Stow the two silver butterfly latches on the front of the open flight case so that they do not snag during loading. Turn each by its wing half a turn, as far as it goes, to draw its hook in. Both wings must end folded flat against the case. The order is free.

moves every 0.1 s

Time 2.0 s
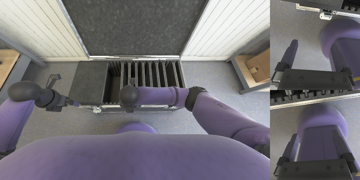C569 R493617271500600500600500501068e548572268 L420608271500600500600500501068e411564216

R501499499 L500499499
R508500500502500500500 L502502498502500500500
R520500501504501499500 L505508497504501499500
R533501501506501499500 L508514496506501499500
R544503501508501498500 L510519495509501498500
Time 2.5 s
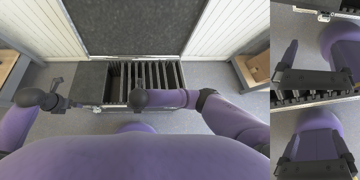C569 R503617272501600507600499500068e556571266 L422613270502600507600498500068e413565212

R550504501510502498500 L512521494510502498500
R552504501510502498500 L512521493510502498500
R552505500510502497500e543480479 L512522493510502498500
R551507499510502497500e539477477 L512522494510502498500
R551508499510502497500e536476473 L511522494510502498500
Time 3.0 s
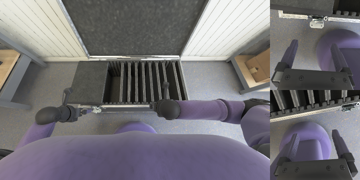C569 R531621272506597525600495495068e580563255 L428626267506597525600495495068e421568201

R551508498510501498500e532475471 L511521493510501498500
R550510496510501498500e526475472 L512521494510501498500
R549512494510502497500 L512521494510502498500
R547515493510502497500 L511521493510502498500
R545519491510502498500 L511522493510502498500
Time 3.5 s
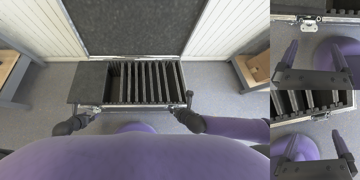C569 R557628270511590543599492491068e593549240 L434638264511590543599492491068e429569194

R541524489510502498500 L511522494510502498500
R535530488510502497500 L511521494510501498500
R524536488510502497500 L511521494510501497500
R511542488510502498500 L512521494510502497500
R500538492509501498500e479536500 L509517495509502498500
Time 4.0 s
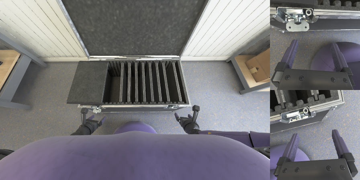C569 R571647264516580558599491487068e590557235 L441650261516580558598490486068e430570195

R494527496506501499500 L506512496507501499500
R495515499503501499500 L503507497
hold
R499500500
hold
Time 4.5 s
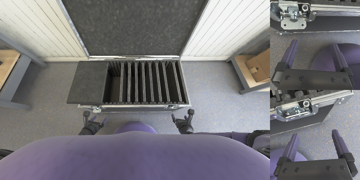C569 R569653263517577562598490485068e584566235 L442653260517577562598490485068e428571198

hold
R497500500501500500500 L496502500
R493500501 L491505501501500500500
R490500502 L486508502
R489500502 L482510503
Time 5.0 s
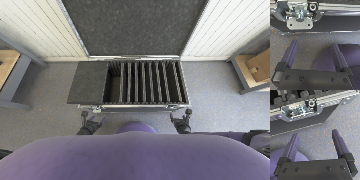C569 R566653264517576562598490485068e583567235 L438656261517576562598490485068e424571203

R493502503 L485512505
R497506506 L493514508
R500508508 L500511511
R501508509 L502506512
R500507508 L502498510
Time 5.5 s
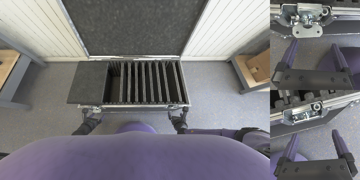C569 R565657268517576562598490485068e580570236 L435661266517576562598490485068e422574213

R501507507 L502489509
R501507507 L501486509
R500507507 L501487512
R500506507 L500496509
R500504508 L498507500
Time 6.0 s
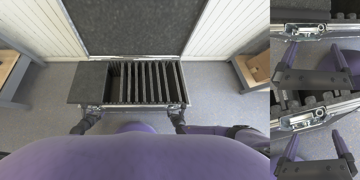C569 R565661272517576562598490485068e577573238 L436657270517576562598490485068e422573210

R500502508 L497512498
R500500507 L497511504500500500500
R501497504 L499508508
R501494501 L500504508
R501491500 L500499505
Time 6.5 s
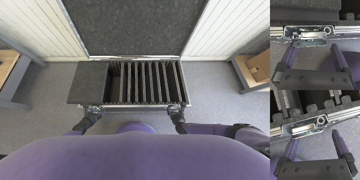C569 R565660274517577562598490485068e577572239 L435662273517576562598490485068e422575218

R502489500 L500494501
R503489500 L502491499
R503491500 L503489499
R503492500 L505488500
R503493500e504494504 L505486501
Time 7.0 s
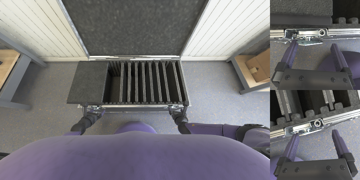C569 R567655274517577562598490485068e581569239 L436657273517577562598490485068e423574213

R504493500 L506487501
R507493500 L507490500
R509494500 L509494500
R510496500 L511496500
R511499500 L511499500
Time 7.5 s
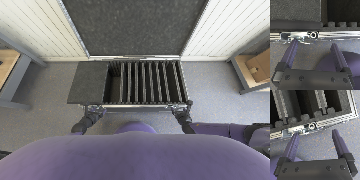C569 R570653275516576562599491486068e584565239 L440653274517577562598490486068e427575207

R510501500 L510501500
R510503500500501499500 L510503500
R511504500 L511504500
R511505500 L512505500
R511505500 L512505500
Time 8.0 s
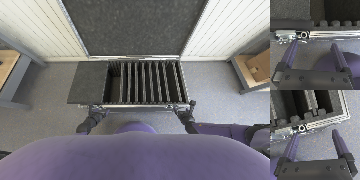C569 R575654275517576562598490485068e584565239 L444655274516577562599491486068e432577206

R509505500 L510505501
R507506500 L508506501
R505507501 L506507501
R503506501 L505507501
R502505501 L502505501
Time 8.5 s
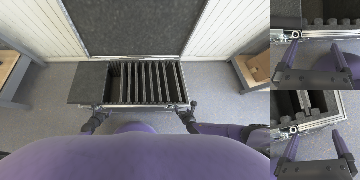C569 R578657275517576562598490485068e583567239 L447658274517576562598490486068e435579207

R500505500 L501504501
R499503500 L500503500
hold
hold
hold
R500501499 L501501499
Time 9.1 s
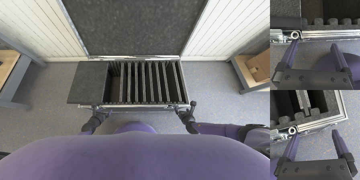C569 R578658276517576563598491485068e582568239 L447658274516576563598491485068e434580209

R500499498 L501499498
R500495493 L501495494
R499490487 L500490488
R496484477 L497485477
R492481469 L492482468
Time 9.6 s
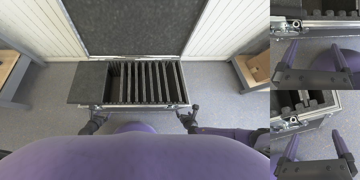C569 R577653268517576562598490485068e585564236 L446653266517577562598490485068e434576202

R488482465 L488482464
R485484464e505494492 L485484465
R486487469 L486487470
R489490478 L489491478
R493495487 L494495488
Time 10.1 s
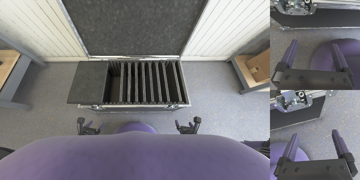C569 R570646253518576562598490485068e588561231 L440646251517577562598490485068e426564192

hold
hold
hold
L502507508
L504516518
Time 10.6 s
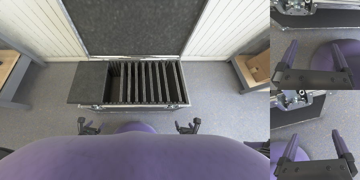C569 R570646252517576562598490485068e588561231 L440649254517576562598490485068e426565193

L507524527
L509527531
L508523527
L505516520
L502513515
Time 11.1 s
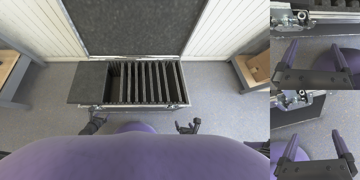C569 R570646252517576562598490485068e588561231 L444661267517576562598490485068e430577207

L501511514
L499506512
L499503509
L500501506
L500500503
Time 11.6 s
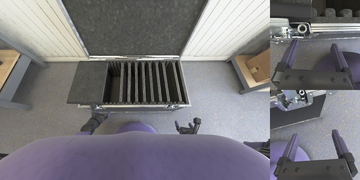C569 R570646252517576562598490485068e588561231 L444663273517577562598490485068e430580214

hold
R500499500
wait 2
L501495497
L501490493
L500485486
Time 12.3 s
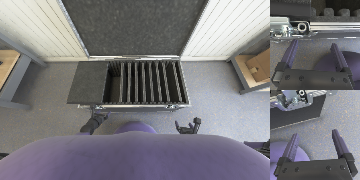C569 R570646252517576562598490485068e588561231 L444662271517577562598490485068e430579211

L500481481
L498480478
L495480475
L494479474
L494480475
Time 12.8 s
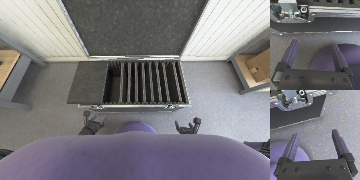C569 R570646252517576562598490485068e588561231 L443651259517577562598490485068e429570197

L493485476
L492490479
L494495488
hold
hold
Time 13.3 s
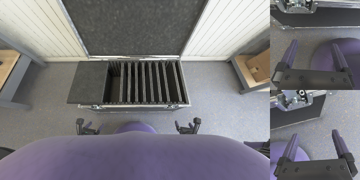C569 R570646252517576562598490485068e588561231 L440646251517577562598490485068e425563192

hold
hold
hold
hold
hold
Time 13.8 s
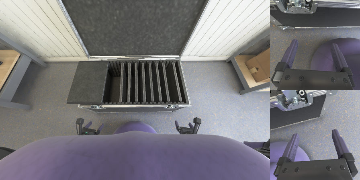C569 R570646252517576562598490485068e588561231 L440646251517576562598490485068e425563192

hold
hold
hold
hold
hold
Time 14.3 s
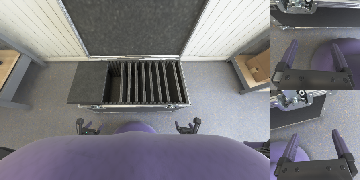C569 R570646252517576562598490485068e588561231 L440646251517576562598490485068e425563192

done
